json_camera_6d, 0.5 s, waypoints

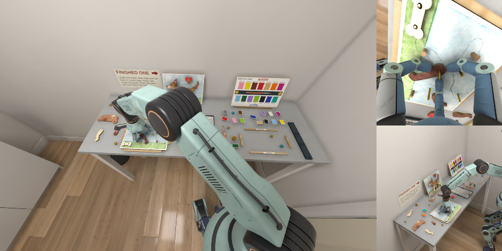R -271 57 754, 0 58 81, 18 -80 57, 34, tips 0 -26 133, 21 12 133, -22 13 133. Base. Camera 665, 0 -58 -81
{"arm": {"position": [-0.271, 0.057, 0.754], "rotation": [-0.984, -0.142, 0.105, 0.177, -0.800, 0.573], "gripper": 0.034, "thumb": [0.000, -0.026, 0.133], "index": [0.021, 0.012, 0.133], "middle": [-0.022, 0.013, 0.133]}, "base": [0.000, 0.000, 0.000]}

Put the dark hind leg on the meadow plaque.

{"arm": {"position": [-0.264, 0.047, 0.722], "rotation": [-0.984, -0.142, 0.105, 0.177, -0.800, 0.573], "gripper": 0.035, "thumb": [0.000, -0.026, 0.132], "index": [0.021, 0.013, 0.133], "middle": [-0.022, 0.012, 0.133]}, "base": [0.000, 0.000, 0.000]}
